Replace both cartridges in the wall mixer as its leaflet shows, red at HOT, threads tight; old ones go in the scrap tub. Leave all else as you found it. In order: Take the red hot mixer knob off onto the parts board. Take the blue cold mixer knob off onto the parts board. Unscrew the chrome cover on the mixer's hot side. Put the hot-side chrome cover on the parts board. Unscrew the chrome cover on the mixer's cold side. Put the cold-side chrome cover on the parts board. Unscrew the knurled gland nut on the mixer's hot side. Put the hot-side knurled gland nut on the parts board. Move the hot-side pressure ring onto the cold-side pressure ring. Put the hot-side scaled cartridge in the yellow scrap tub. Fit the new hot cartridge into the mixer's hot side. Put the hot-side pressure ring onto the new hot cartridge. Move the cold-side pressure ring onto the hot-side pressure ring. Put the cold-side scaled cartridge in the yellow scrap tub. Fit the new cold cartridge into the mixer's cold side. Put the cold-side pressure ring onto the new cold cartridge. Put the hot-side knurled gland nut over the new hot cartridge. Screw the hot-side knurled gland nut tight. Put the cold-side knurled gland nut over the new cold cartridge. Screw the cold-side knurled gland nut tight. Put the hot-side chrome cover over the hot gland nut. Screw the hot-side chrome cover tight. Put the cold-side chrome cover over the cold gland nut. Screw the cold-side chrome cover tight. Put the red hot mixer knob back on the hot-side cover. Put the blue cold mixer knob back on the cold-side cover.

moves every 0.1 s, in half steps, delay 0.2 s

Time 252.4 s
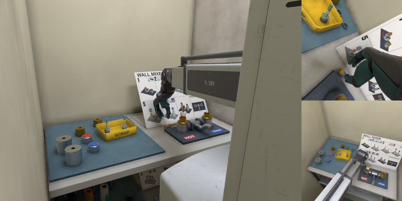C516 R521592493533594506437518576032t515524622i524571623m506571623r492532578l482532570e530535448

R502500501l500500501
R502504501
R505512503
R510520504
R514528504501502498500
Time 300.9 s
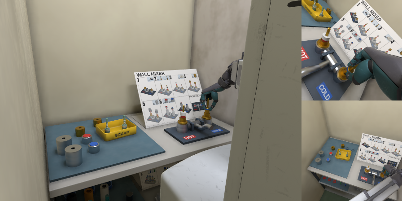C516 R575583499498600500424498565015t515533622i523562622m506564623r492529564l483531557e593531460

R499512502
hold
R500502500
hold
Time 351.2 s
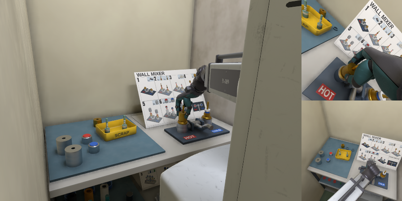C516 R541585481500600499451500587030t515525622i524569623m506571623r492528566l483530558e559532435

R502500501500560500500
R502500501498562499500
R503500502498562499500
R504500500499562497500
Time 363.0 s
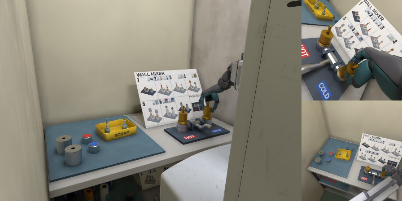C516 R575584499499600500422500563033t515523622i524572623m506572623r492529565l483531557e593532461

hold
R500500500501502498500
R500502500501506498500
R500502500500516500500
R500500500500526500500
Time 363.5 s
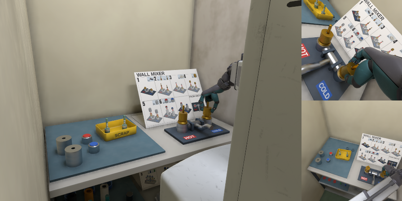C516 R575584499500600500423500564033t515523622i524572623m506572623r492529565l483531557e593532460

R499502502500546500500
R499502502500568500500
R500502500500586500500
R500502500500598500500
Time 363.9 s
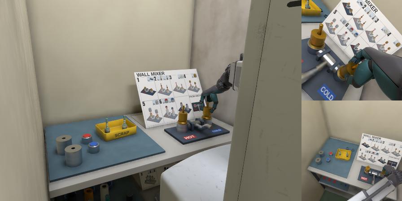C516 R575584499500600500448500585033t515523622i524572623m507572623r492529565l483531557e587532453

R497502501500602500500
R497502501500604500500
R497502501499604497500
R498502503499604497500
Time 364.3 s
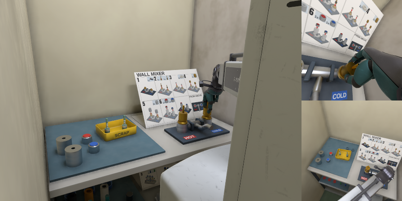C516 R575584499499600500507500600033t516524622i524572623m507572623r492529565l483531557e576531447

R498502503499604497500
R501502503498604499500
R501502503498604499500
R501502503498606499500
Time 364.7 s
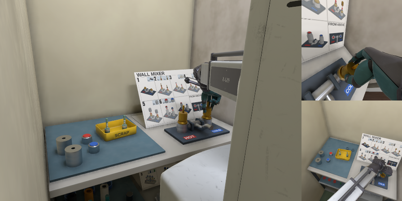C516 R575584499499600500579501561033t515523622i524572623m507572623r492529565l483531557e556532454

R501502503498606499500
R501502503497602498500
R501502503496594500500
R502504501497580501500t501512497i500495499m499494498
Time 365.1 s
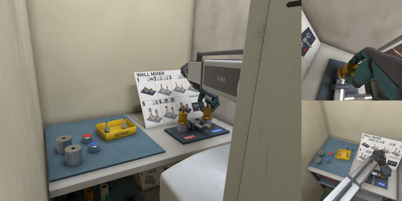C516 R575584499500600502600500499033t515523622i524571623m506571623r492529565l483531557e550532468

R502502501497558501500t501504499i500498499m500498499r500500499l501500500
R502502501497538501500t501500500i500501500m500501500r500500501l500500499
Rt501500500r499500500l499500500
R500500500499500502500t501500500i500502500m500501500r499500500l500500501
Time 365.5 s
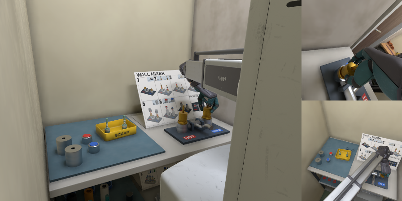C516 R575584499500600501587500450034t515522622i524571623m506572623r492529565l483531557e550532484

R499498502499486502500t500499500i500502500m500501500r500500499l500500501
R499500502500474500500t500497500i500504500m500503500
R499500502500452500500t500493500i500507500m500507500r500500503l500500502
R500500500500432500500i500508500m500507500l500500508
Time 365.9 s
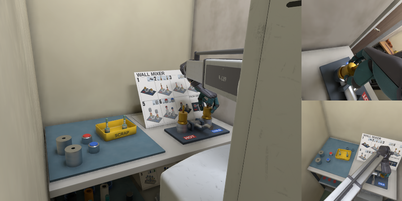C516 R575584499500600500588501452038t516520622i524573623m506573623r492529565l483531557e551532485

R498500499501414498500t500496500r500502509l500500506
R497500501501402498500r500502507l500501509
R496498500501398498500m500501500r500502506l500501504
R498498499502396501500r499501505l500501506
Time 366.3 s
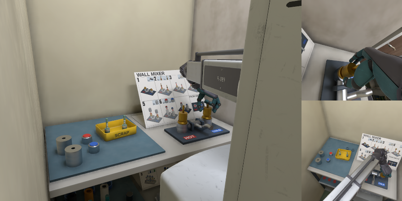C516 R575585499500600500600500502051t515514622i524581623m506580623r492529572l482531563e549532473

R498500499502396501500
R498500499502396501500l500501504
R498500499502398501500
R501500498503396502500
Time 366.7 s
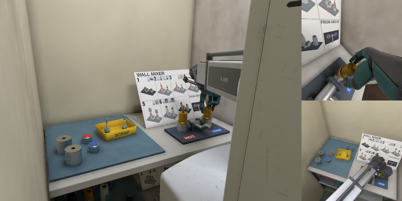C516 R575584499500600498565501576052t515514622i524581623m506581623r491531578l482532569e559531452

R501500498503396502500
R502500501503398502500t500501500i500497500m500498500
R502500501502398501500t500504500i500494500m500495500
R502500501502398501500
